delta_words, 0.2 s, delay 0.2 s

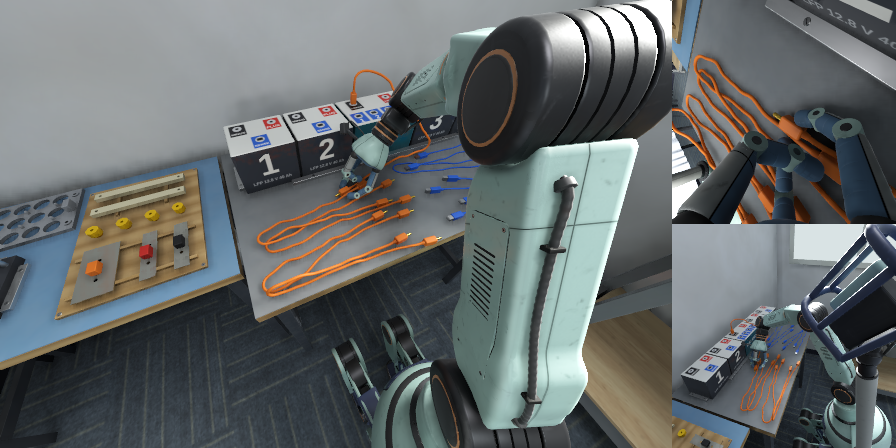R 21 423 432, -57 77 -29, 69 64 34, 35, tips 0 29 102, 17 12 147, -23 14 146. Base. Camera 448, 0 81 59, 100 0 0

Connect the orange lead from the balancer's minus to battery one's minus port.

R right 0 open 4t500500500i507502500m500500500 B500500500
